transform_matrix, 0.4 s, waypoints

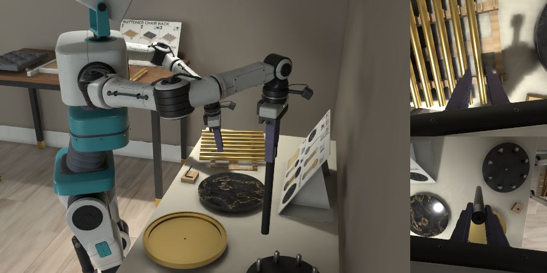R 509 -413 348, 0 -1 -100, -61 -79 1, 24. L 529 192 83, 20 5 -98, -27 -96 -11, 29. Base. Camera 61 -1467 930, 21 88 -42, 97 -23 0
right matrix: 0.794 -0.608 -0.001 0.509 -0.608 -0.794 -0.006 -0.413 0.003 0.006 -1.000 0.348; gripper: 0.024
left matrix: 0.941 -0.268 0.204 0.529 -0.285 -0.957 0.055 0.192 0.181 -0.109 -0.977 0.083; gripper: 0.029
base: 0.000 0.000 0.000

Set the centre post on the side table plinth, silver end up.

right matrix: 0.793 -0.609 0.007 0.514 -0.609 -0.793 -0.002 -0.548 0.007 -0.003 -1.000 0.340; gripper: 0.000
left matrix: 0.941 -0.268 0.205 0.529 -0.285 -0.957 0.055 0.191 0.181 -0.110 -0.977 0.083
